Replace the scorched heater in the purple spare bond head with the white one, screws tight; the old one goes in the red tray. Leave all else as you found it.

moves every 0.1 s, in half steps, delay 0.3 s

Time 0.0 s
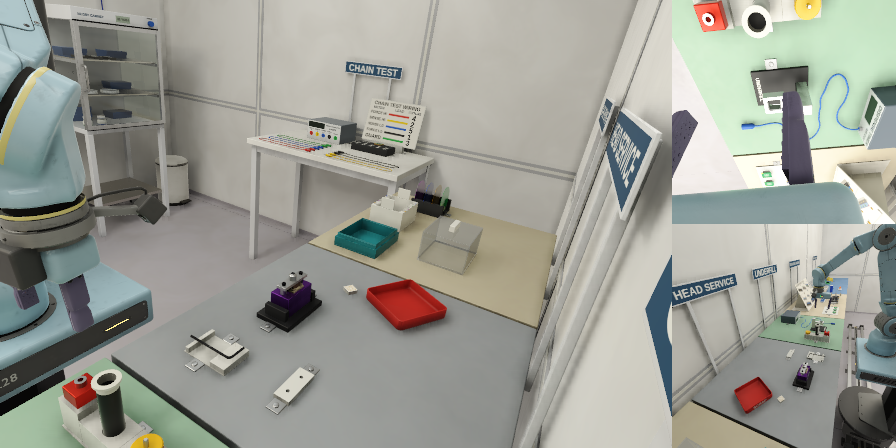C523 R445569330507600503592495462072e392479381

hold
R500496500
R500484500e500484500
R500466500e500466500
R500454500e500456500
R500446500e496454501
R500450500e496456501
R500458500e500458500
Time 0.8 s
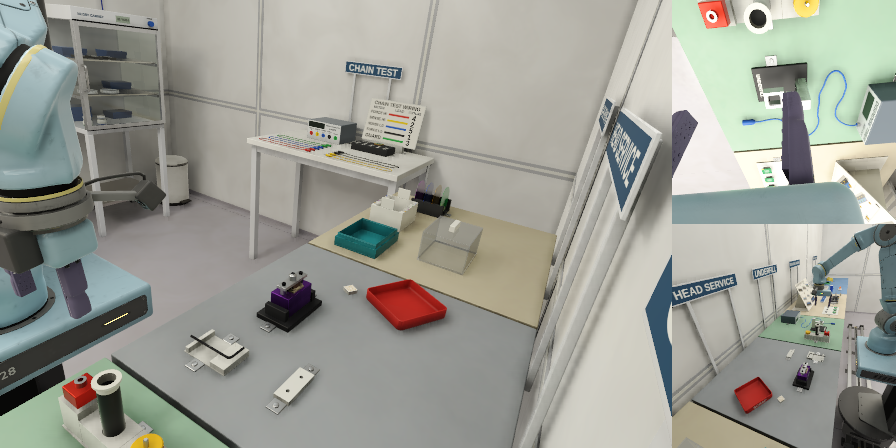C523 R445564330507600504592495462072e392476381

R500462500e501460499
R500460500e500460500
R500460500e500460500
R500466500e503460500
R500478500e507466499
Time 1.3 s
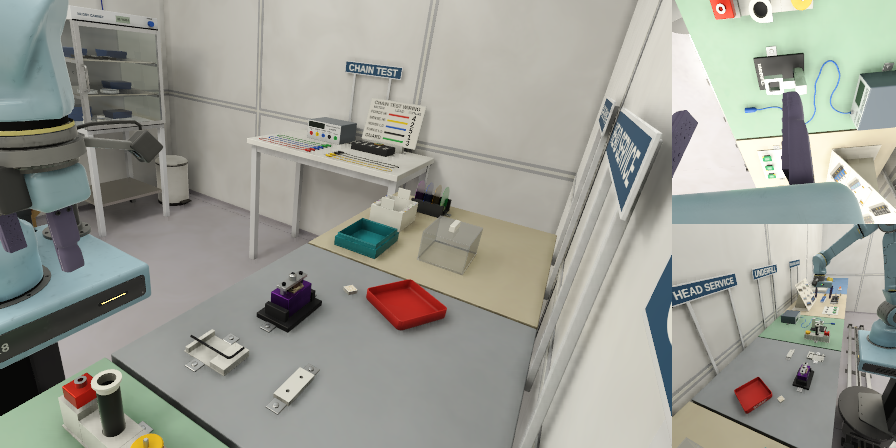C523 R445551330507600503592495462072e391464381

hold
hold
hold
R500498500
hold
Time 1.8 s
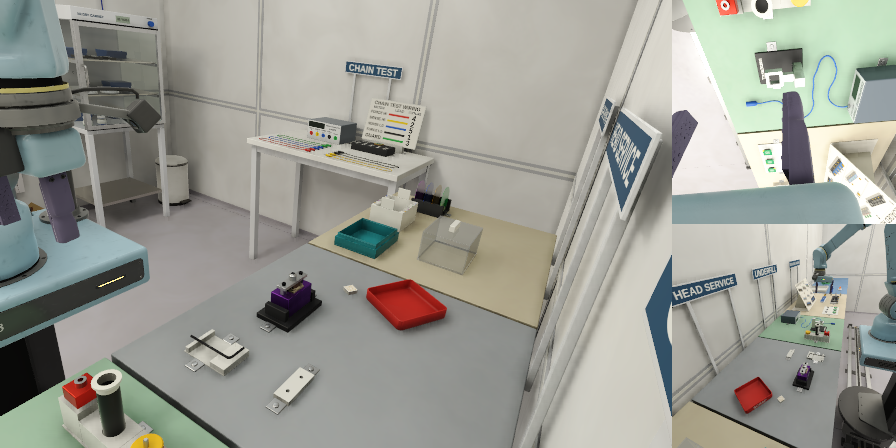C523 R445545330507600504592495462072e392455381

B500502500
B500510500
B500519500
B500521501
hold
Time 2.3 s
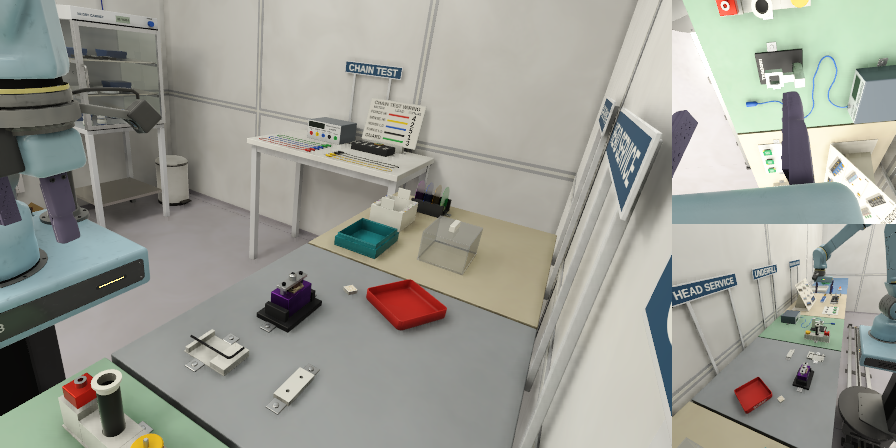C523 R445545330507600504592495462072e392456381

hold
hold
hold
hold
hold
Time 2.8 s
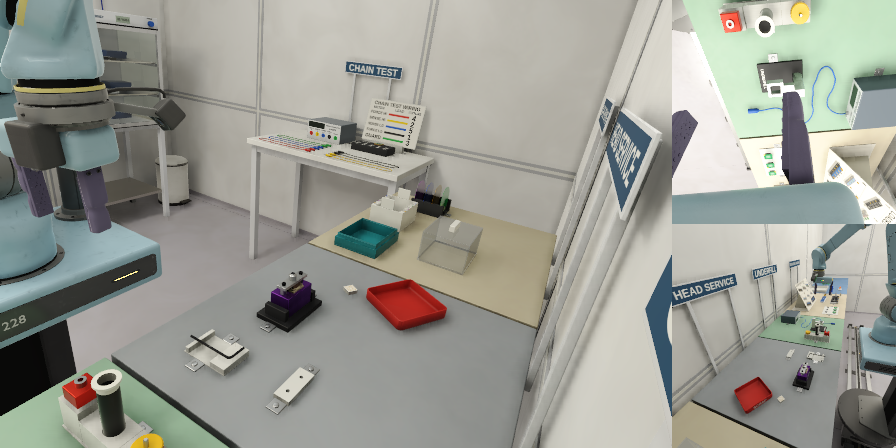C523 R448545335507600504592495462072e396456387

R506508513500508500500
R517520530500518500460
R532536555500532503460
R542548575500544503460
R548556589500552503500
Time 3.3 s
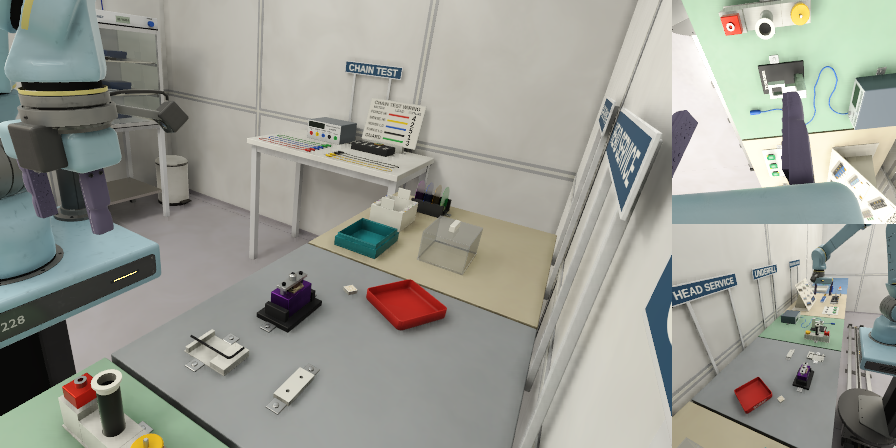C523 R449546336507600503591495460072e396456387

R548558591500556503500
R550560593500558503500
R551560594501558501500
R551560594501556501500
R551560594501556501500
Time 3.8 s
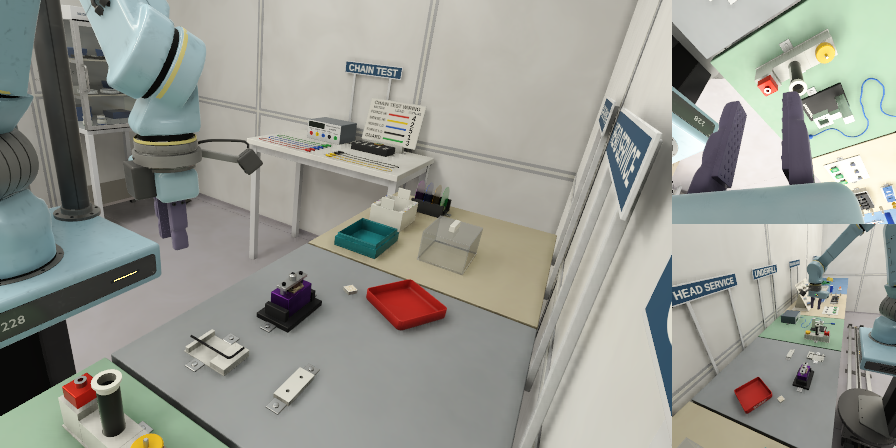C523 R461560359505600500564497423030e404458394

R551560594503556503500
R551560594504558504500
R552560593504556504500
R551560594501556501500
R548556591501554499500
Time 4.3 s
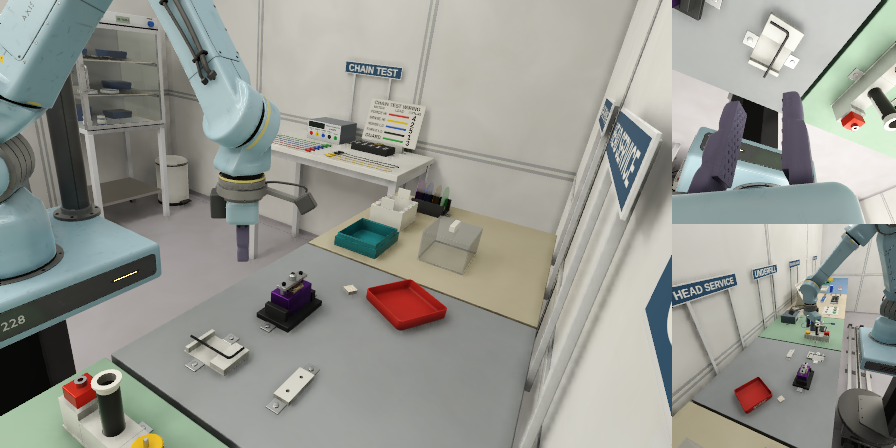C523 R474577384501600499516499401030e421467410

R547554587501552499500
R537544564501540499500e525558569
R525534542501526499500e516548559
R512520519
R504512504
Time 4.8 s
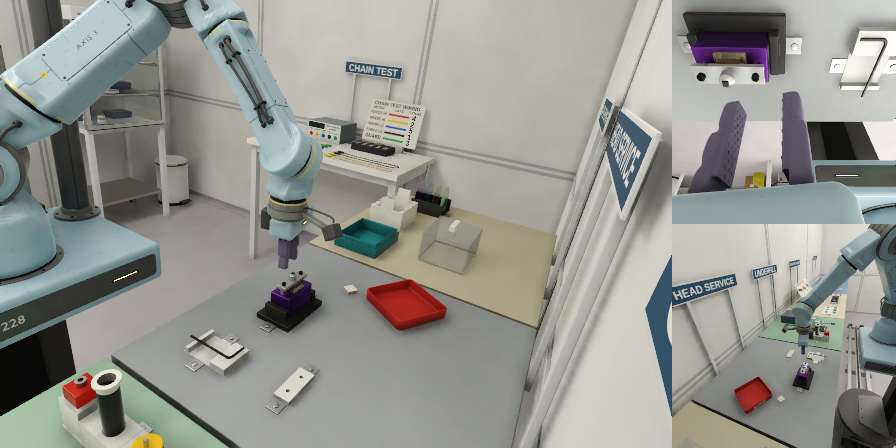C523 R487592408499600500467500406030e434483432

R500506500500500500500
hold
hold
hold
R493508501500500500482
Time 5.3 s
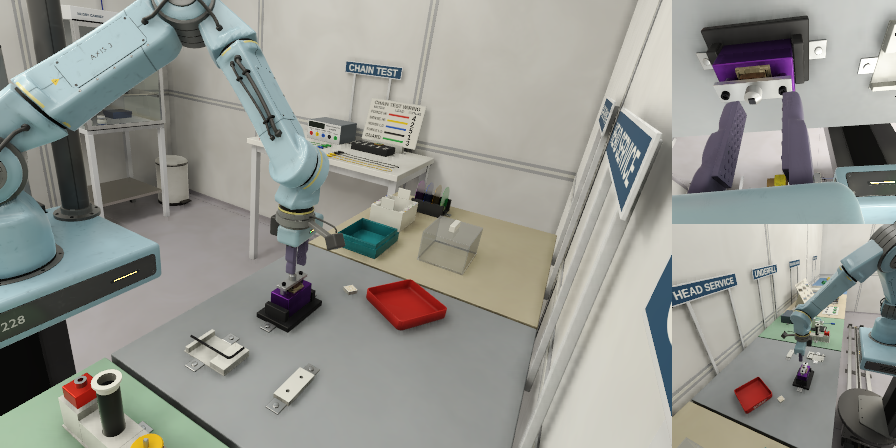C523 R489597412500600500459500409030e436490439

R487520504
R481530506
R480536508
R485530508
R493520504
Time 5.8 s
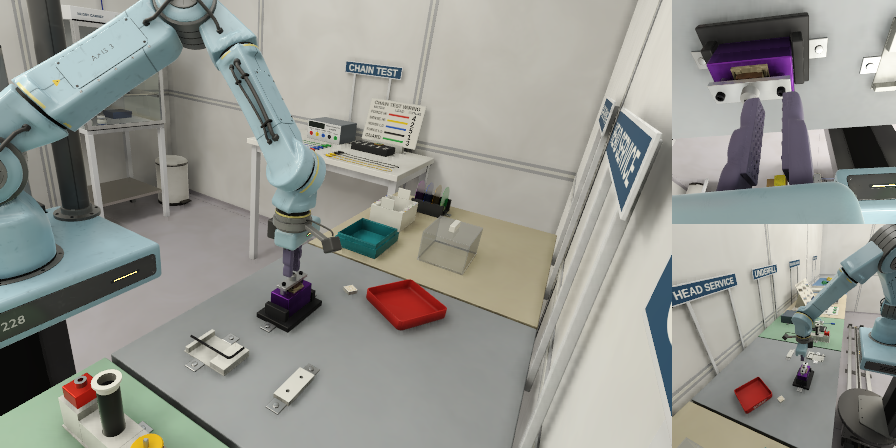C523 R488599413500600500459500409012e437490440

R499512501
hold
R501504501
R501502501500500500488
hold
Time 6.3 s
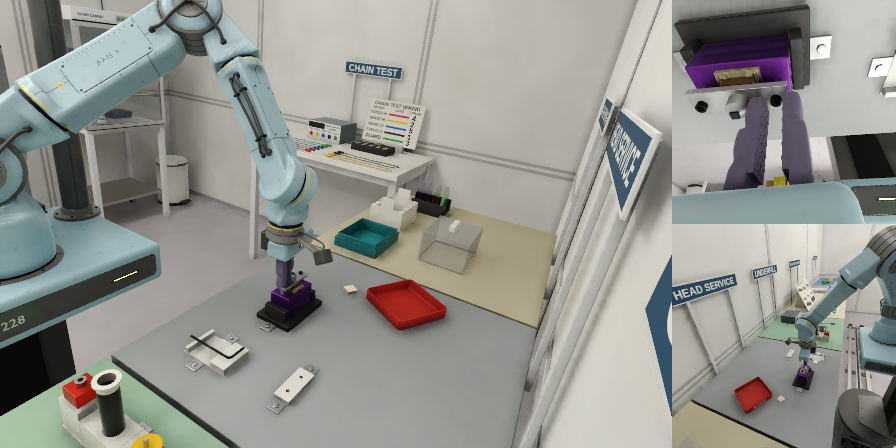C523 R485606414500600500459500409012e438493441

hold
hold
hold
hold
R497500497500492500500
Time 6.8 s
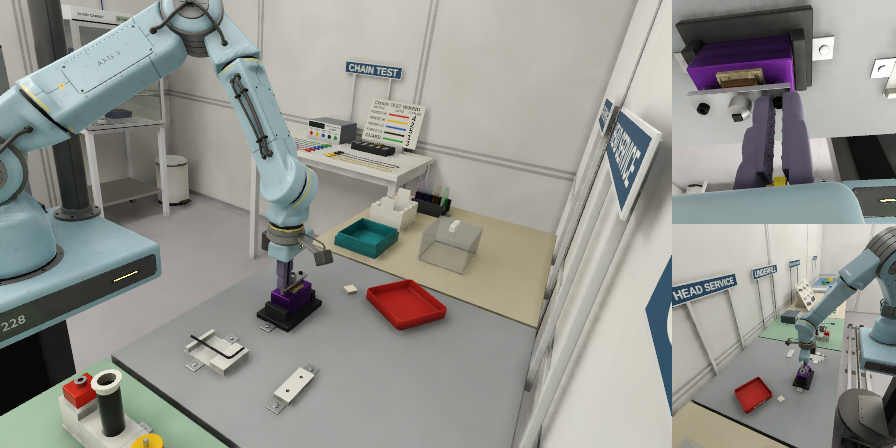C523 R485606414500600500459500409007e438493441

R500500497500456500500
R500500497500418500500
R503500497500400500500
R503500497499396501500
R503500497499394501500
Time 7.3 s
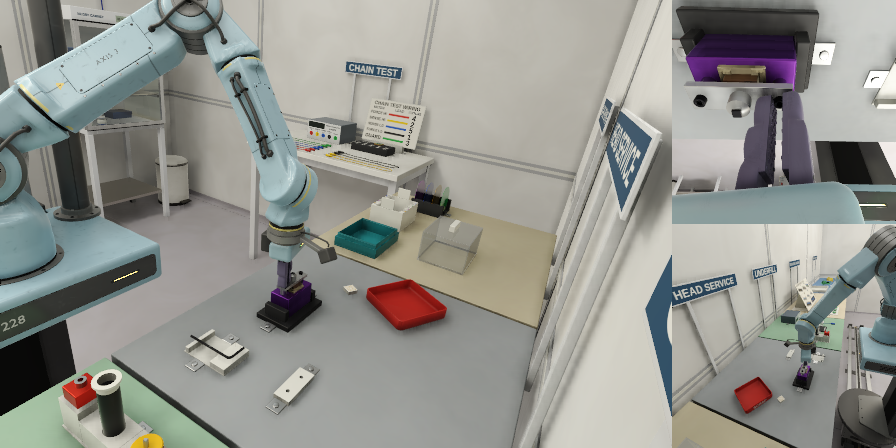C523 R485606415500600500480500402006e439492439

R501500499500394500500
R501500499500394500500
R503500500499396501500
R503500500499394501500
R501500501499396501500
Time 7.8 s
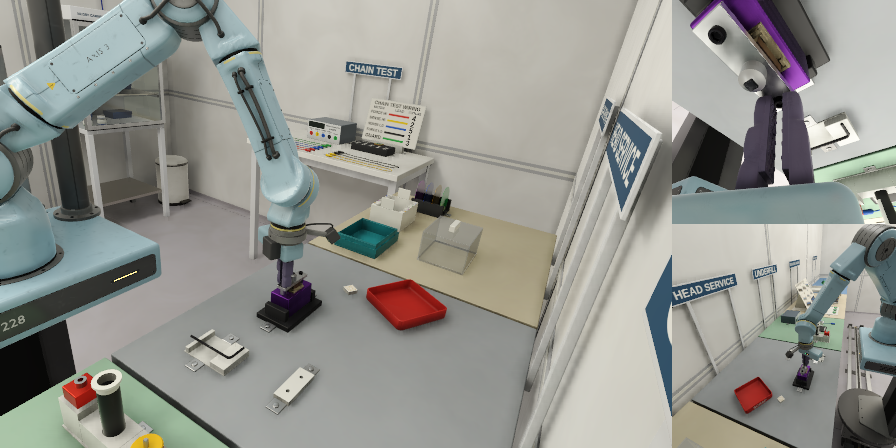C523 R486606415501600501569500428006e441488427

R501500501500394500500
R500500500500394500500
R500500500499396499500
R499500501499400499500e506498459
R499500501500412500500
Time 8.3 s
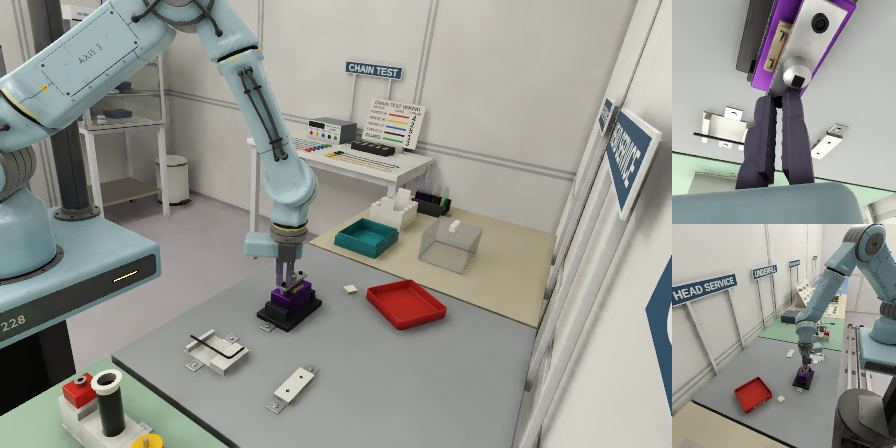C523 R486606416500600500600500507006e442486416

R500500500500432500500
R500500500499462499500
hold
hold
R500500500500474500500
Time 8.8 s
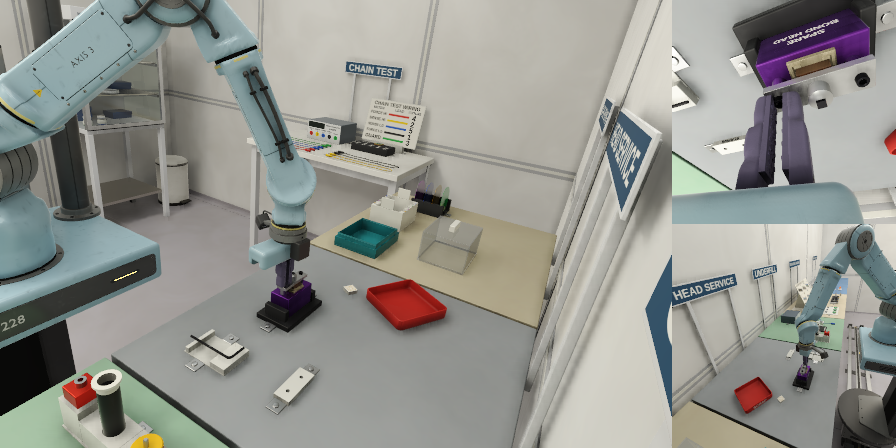C523 R486606416500600501560500580006e444485406

R499500501499442501500
R499500501499416501500
R497500500500400500500
R497500500500392500500
R496500498500390500500
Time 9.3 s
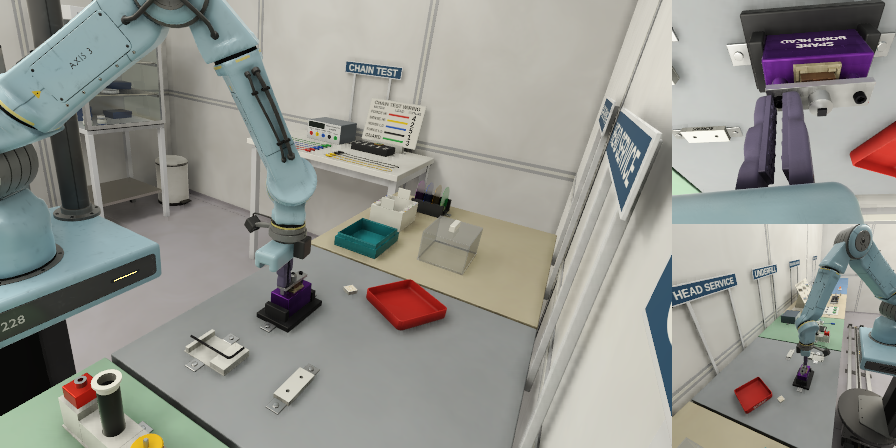C523 R486606416500600500530500595006e444485404

R496500498500390500500
R496500498500390500500
R497500497500390500500
R497500497500390500500
R496500496500388500500
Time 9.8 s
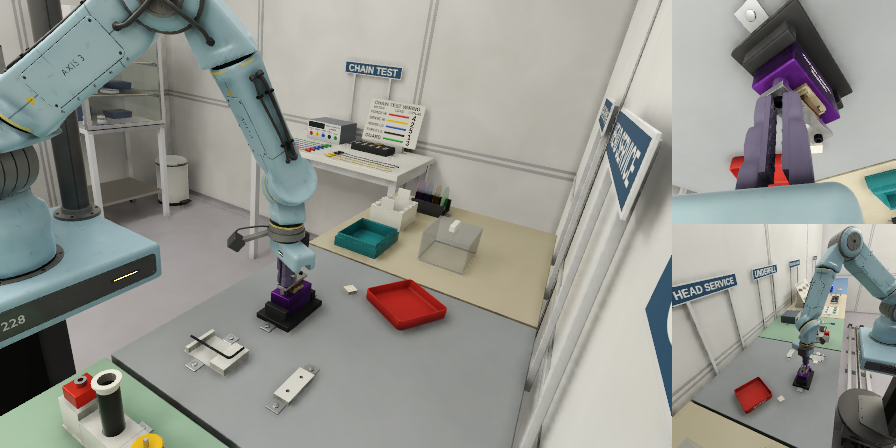C523 R485605416500600500435500576006e445486394

R497500494500390500500
R499500496499390501500
R499500496499390501500
R499500496500390503500
R500500494500394503500
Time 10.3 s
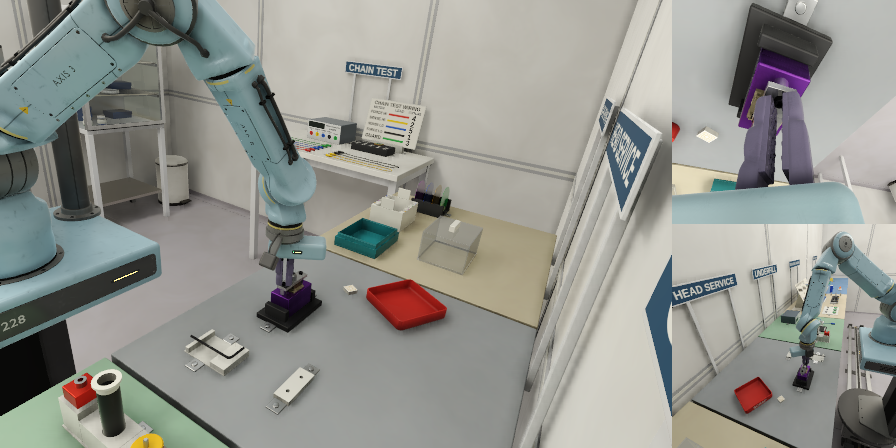C523 R485605415501600500401501483006e446489383

R502500496501394501500
R502500496500396500500e503524459
R502500496500410500500
R502500496499428501500
R500500497499454501500
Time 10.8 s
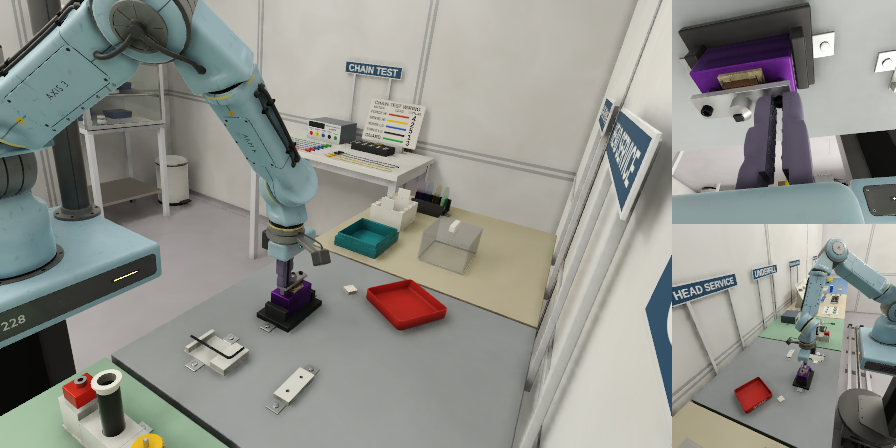C523 R485605415500600500462500407006e448494374

hold
hold
R499500496499502501510
R499500496499502501506
hold
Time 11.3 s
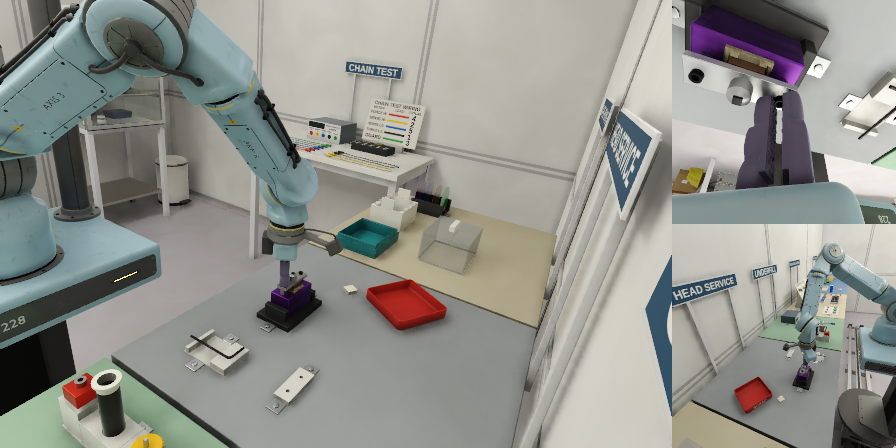C523 R486605415501600500508500400006e448497369

hold
R500500503500502500500
R500496500500522500500
R499490499500550500500
R496488498500578500500e489466535
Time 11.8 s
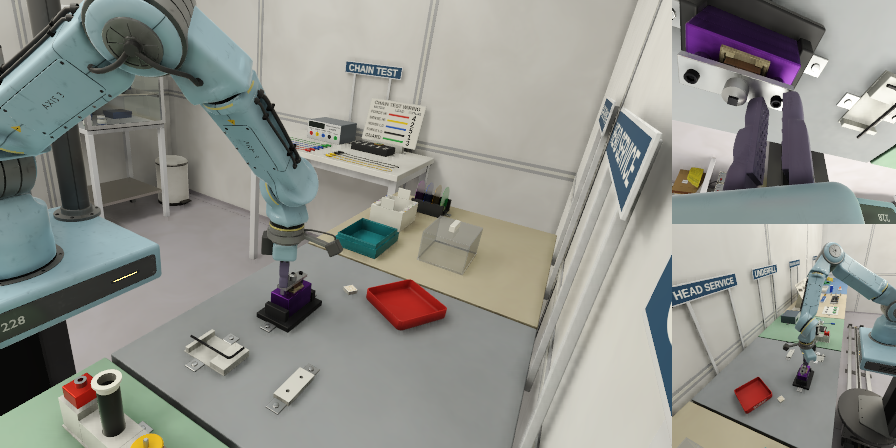C523 R486605414500600500507500400012e448497369

R493488501501600499500e485456557
R496490504501608499500e486464553
R497496503500612500500
R497500503500614500500
R497500506500614500500
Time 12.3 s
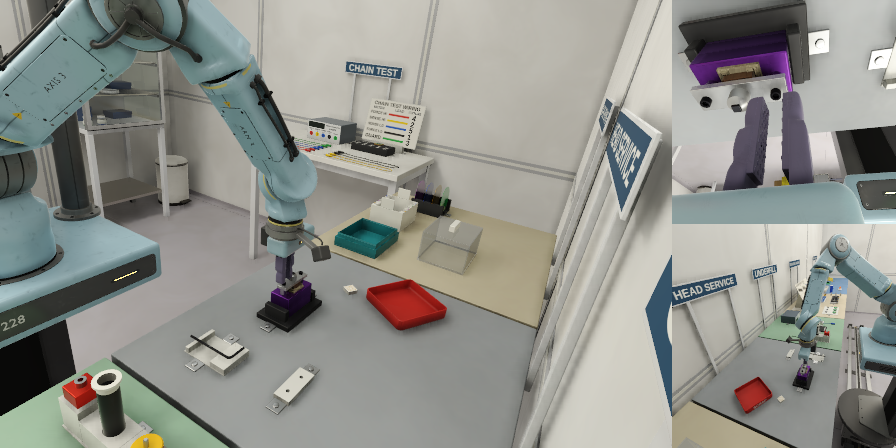C523 R485603414500600500455500411012e446491376

R498500507500616500500
R500500506500618500500
R501500507500616500500
R503500506500616500500
R504500504499616499500
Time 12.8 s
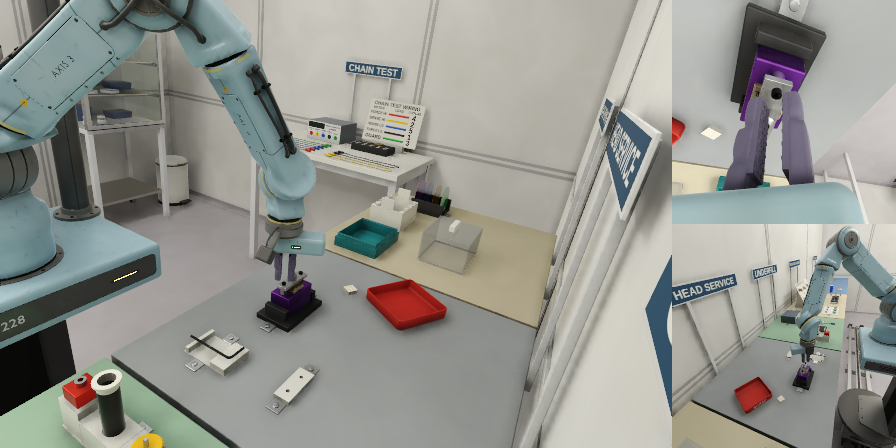C523 R484603415500600500400500507012e444486388

R504500504499616499500
R506500503500614500500
R507500502500616500500
R506500500500616500500
R506500500500616500500
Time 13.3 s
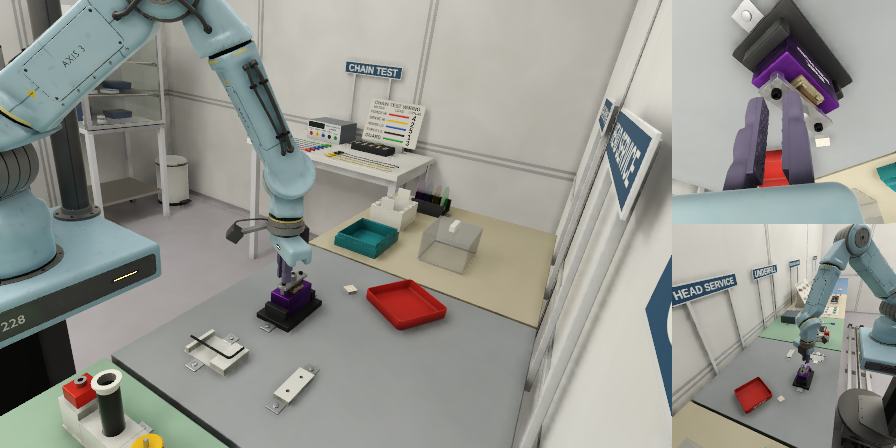C523 R485603417500600500461500592012e443483400

R506500497500616500500
R504500496500616500500
R504500496501616499500
R503500494501616499500
R500502494500616500500
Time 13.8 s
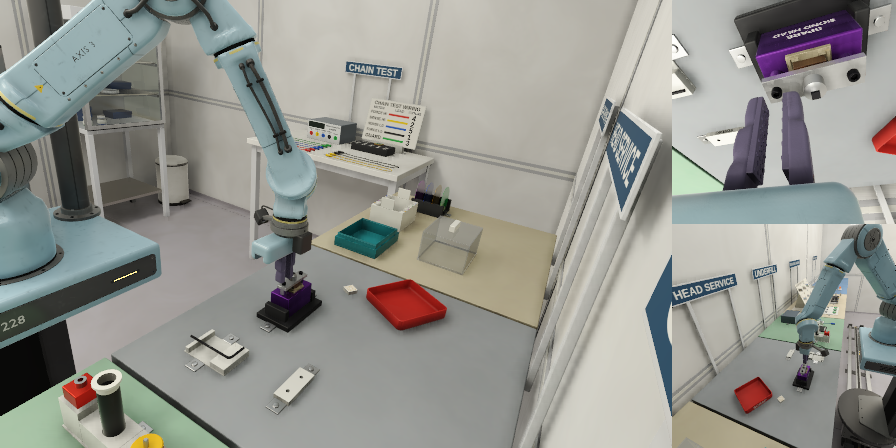C523 R486603416500600500564500577012e442484411

R500502494501618501500
R500500494500616500500
R497500494500616500500
R496502496500616500500
R495508494500614500500
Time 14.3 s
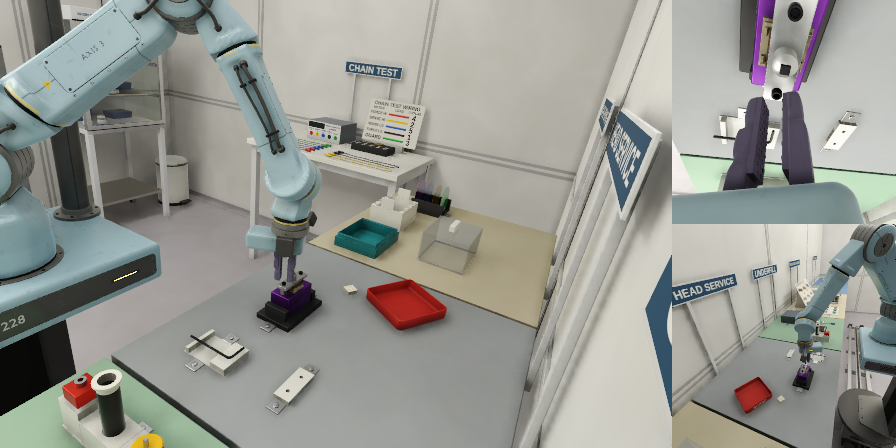C523 R487603415500600500599500489012e440485423

R496510496501604499500
R496512498501586499500
R497510500500562500500
R497506503500538500488
R497504503500520500500
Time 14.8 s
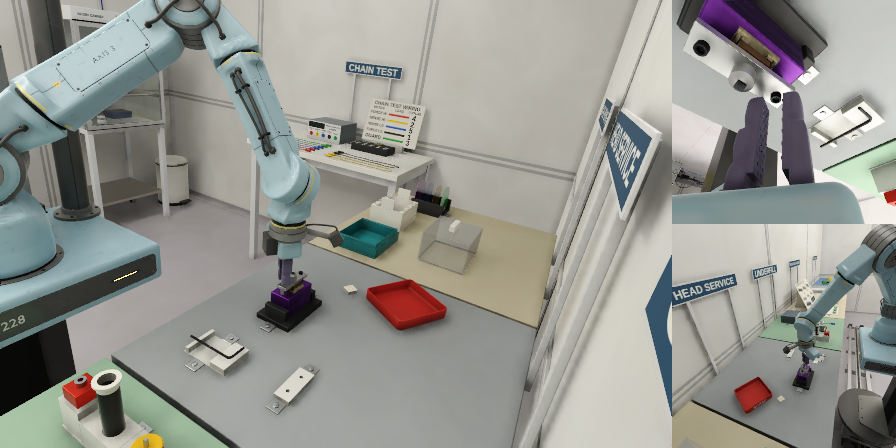C523 R486604414500600500532500405012e439490436

hold
hold
hold
R500502497499468501500
R501502499499422501500
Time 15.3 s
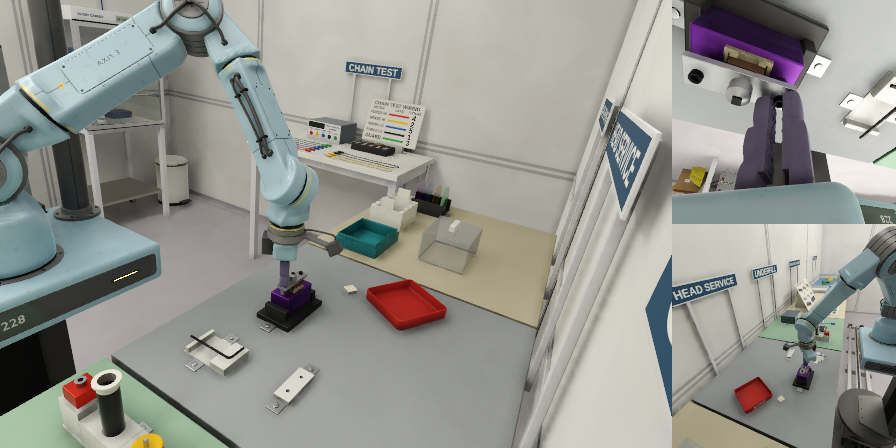C523 R486606414500600501506500400007e439493441

R503502500500392500500
R503502500500382500500
R503502500499382501500
R501502501499382501500
R501502501500382500500
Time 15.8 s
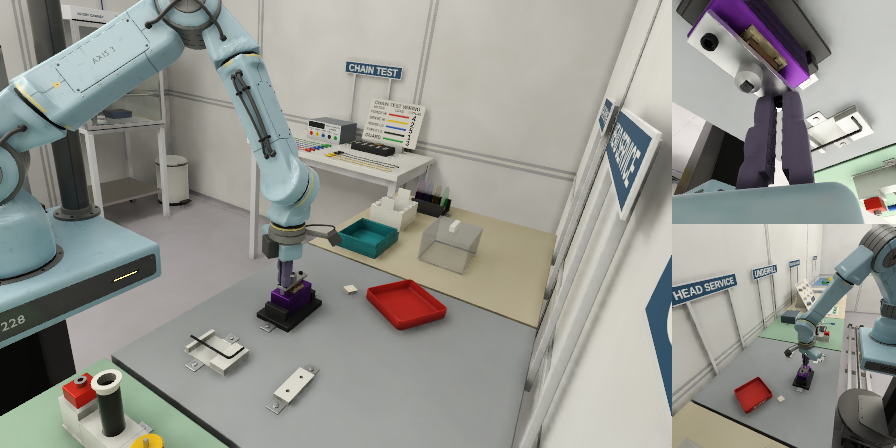C523 R486606415500600501560500420006e440490435

R501502501500382500500
R500502503500382500500
R500502503499380499500
R498502504499380499500
R497502503499384501500
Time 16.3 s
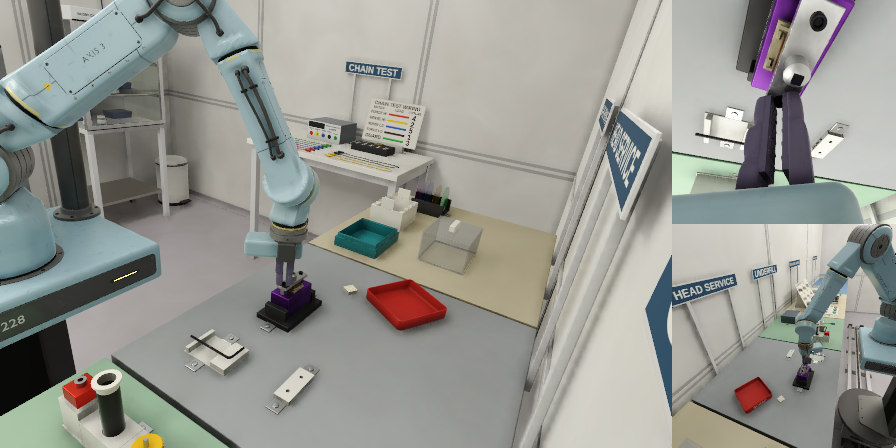C523 R486605416500600500599500516006e442486421

R497500503499384501500
R497500503500382500500
R496500501500382500500
R496500501500384500500
R494500500500382500500
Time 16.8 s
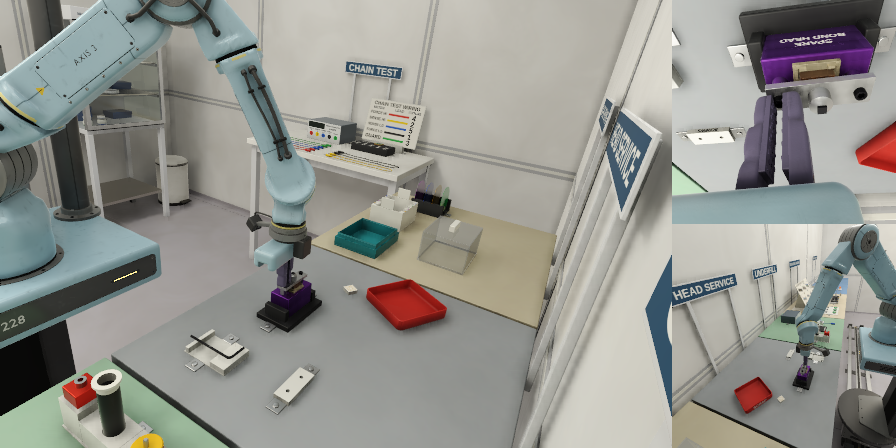C523 R486605416500600500530500595006e443485410

R496500498500384500500
R496500498500386500500
R496500498500386500500
R497500497500386500500
R497500497500384500500
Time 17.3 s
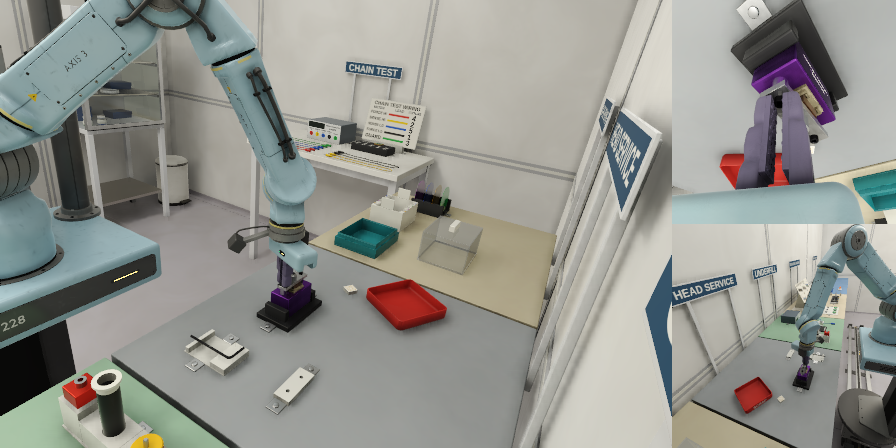C523 R485605416500600500437500578006e444485399

R499500496500384503500
R499500496500382503500
R499500496500386500500
R502500496500388500500
R502500496501390501500
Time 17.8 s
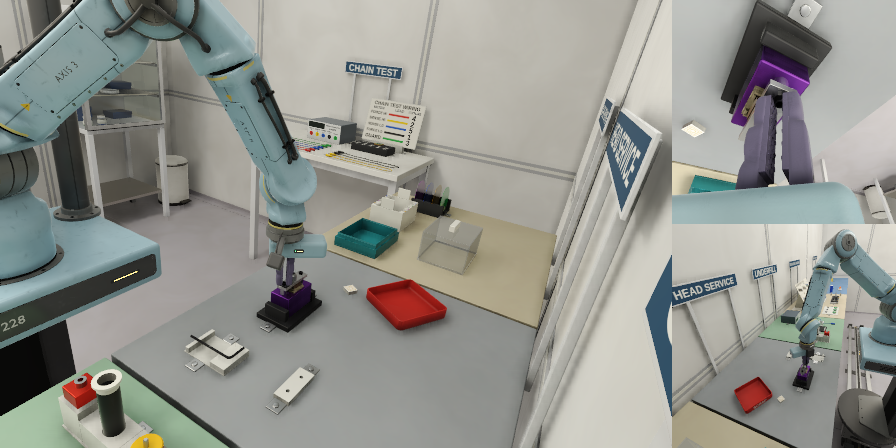C523 R485605415500600500404500471006e446488387

R502502496500394503500e508528447
R500502497499394501500e512544427
R501502499500396500500e514564411
R501502499501398501500e512572416
R501502499500412503500e508550447
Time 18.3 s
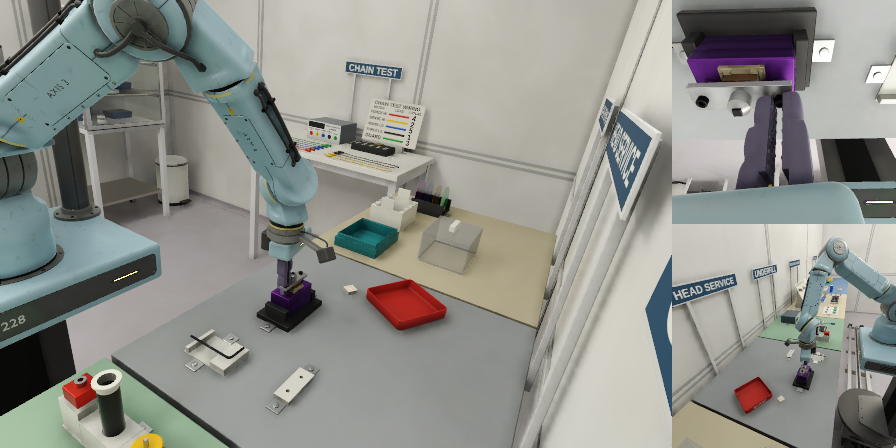C523 R485605415500600500476500403006e447493375

R501502499499434501500
R501502499500464500500
hold
hold
R500502497499502501510
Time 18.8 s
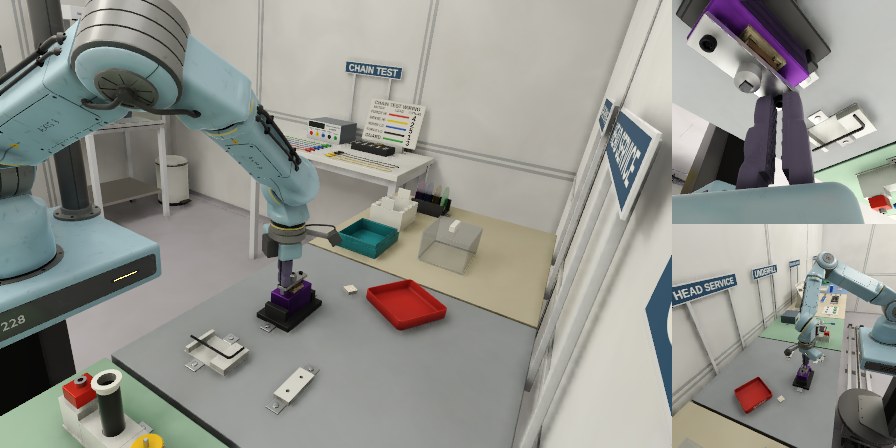C523 R486605415500600500552500414006e450505360

R500502497499502501506
hold
hold
hold
R500496500500516500500
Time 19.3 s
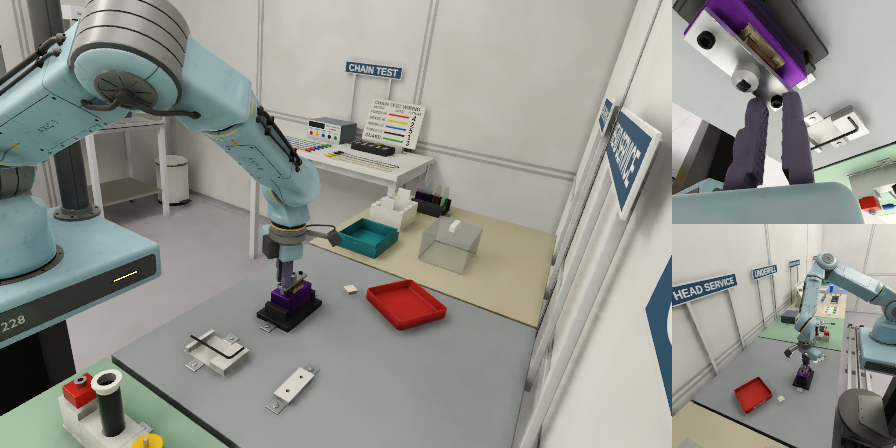C523 R486605414500600500553500415012e450506359

R500490497500544500500
R497488497500572500500e491470519
R494490497500592500500e483438556
R494490500500602500500e480422591
R496492501499610499500e481428604
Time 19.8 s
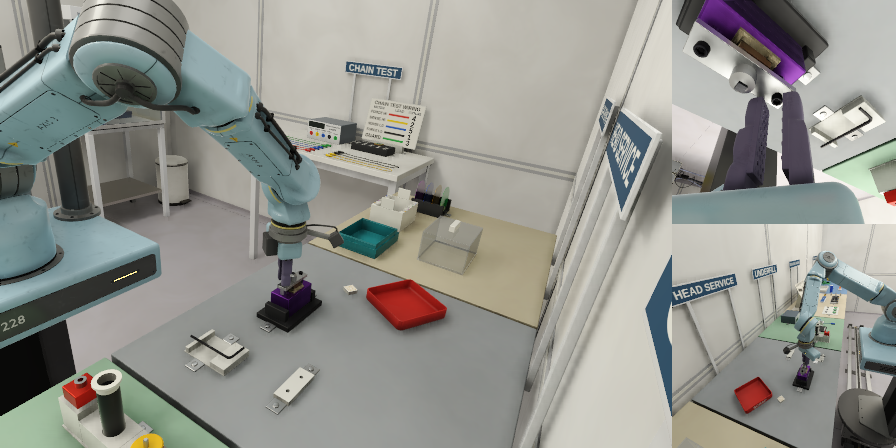C523 R486604414500600500540500408012e449504360

R497496503500614497500e485450584
R497498503501612499500
R496500504500612500500
R496500504500614500500
R498500507500616500500
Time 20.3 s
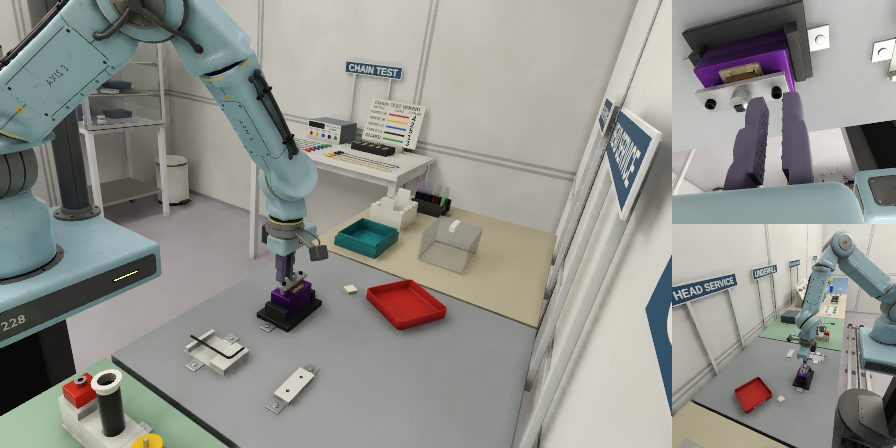C523 R485602414500600500448500414012e445488380

R500500506500618500500
R500500506500616500500
R501500507499616499500
R503500506500618500500
R504500504500616500500
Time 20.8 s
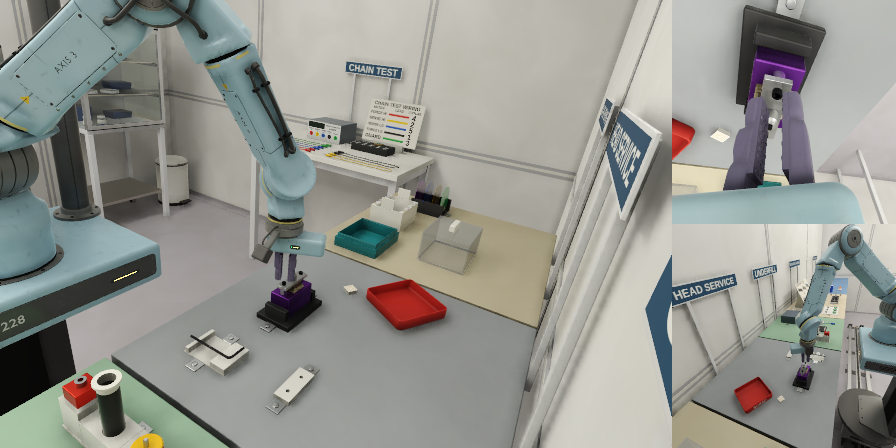C523 R484603416500600500401500515012e444485391

R506500503500616500500
R506500503500614500500
R507500502500616500500
R506500500500616500500
R504500499500618500500
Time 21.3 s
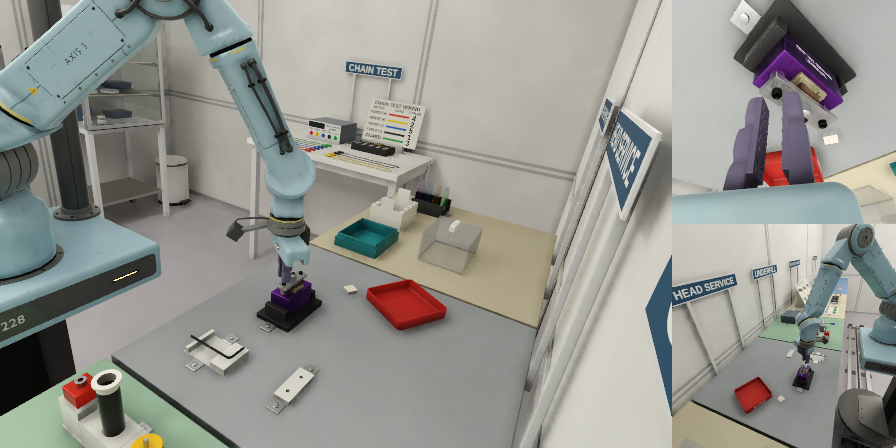C523 R485603417500600500458500591012e442483403

R504500496500618500500
R504500496500616500500
R504500496500616500500
R502500496500616500500e493512552
R500500494500614500500
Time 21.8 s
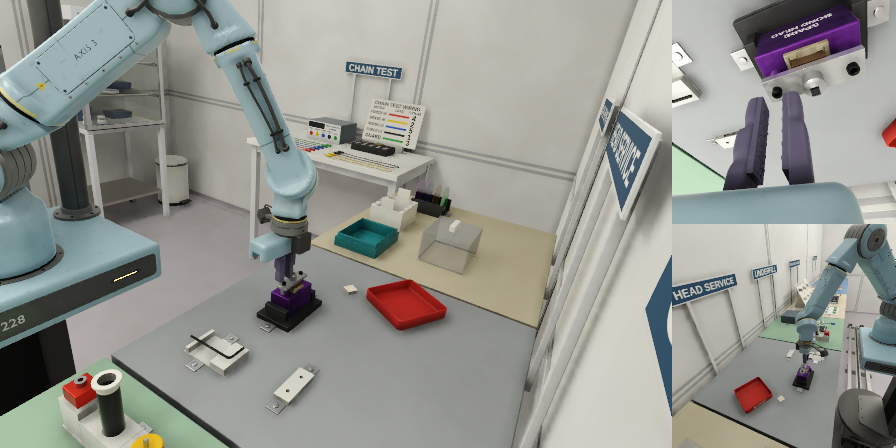C523 R487603416500600500570500572012e441484415

R500502494500616500500
R499506493501616499500
R497510494501612499500
R497512497500592500500
R497512497500570500500
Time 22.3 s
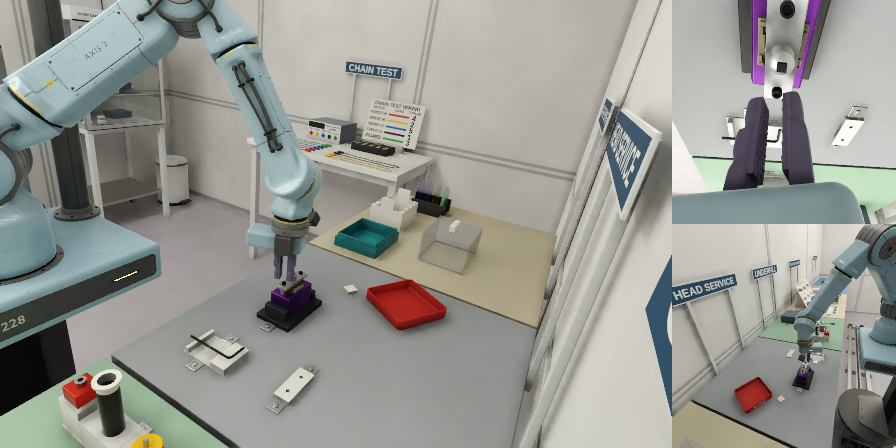C523 R487603415500600500596500471012e439487428

R497508500500546500500
R496504501500526500488
R499502501500512500500
R500500500
hold
